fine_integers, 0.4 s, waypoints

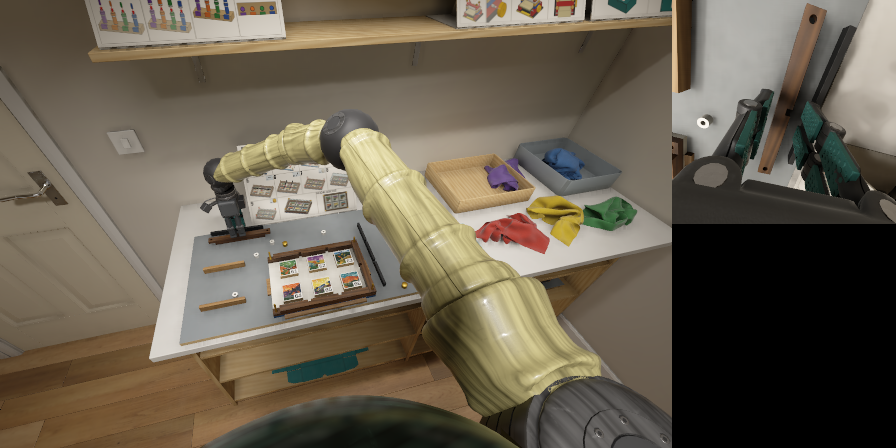R 934 -14 922, 0 0 -100, 98 -18 0, 35. Base. Head -24 44. Camera 125 -34 1651, 66 -29 -70, -41 -91 0
93376,-1365,92172,24170,20068,1,3464,0,0,0,-4179,7712

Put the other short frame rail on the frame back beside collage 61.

93336,-1502,89961,24088,20172,6,2864,2,0,-1,-4157,7712
